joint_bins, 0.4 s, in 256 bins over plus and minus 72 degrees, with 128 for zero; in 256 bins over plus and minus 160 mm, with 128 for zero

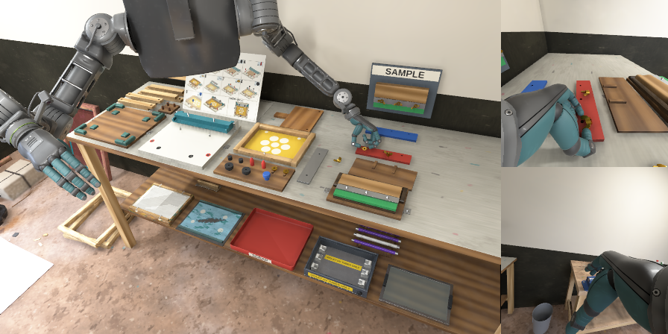R joints 44 36 -16 94 76 -71 0, 630 -201 429, 9 51 -86, 84 43 34, 96, tips 15 -12 123, 21 106 124, 4 106 125, -13 107 122. L joints -59 12 40 98 94 -15 -5, 129 605 9, 54 -21 -82, -37 -93 -1, 17, tips 17 -23 107, 17 -67 108, 6 -43 74, -10 -40 66. Torso joints 515. Base. Camera 1230 104 869, -79 3 -62, 11 99 -9

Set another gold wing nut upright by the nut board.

128 128 128 128 128 128 128 255 128 128 128 128 128 128 128 128 128 128 128 128 128 128 128 128 128 128 128 5 128 125 127 128 131 127 128 128 125 128 128 126 128 128 128 128
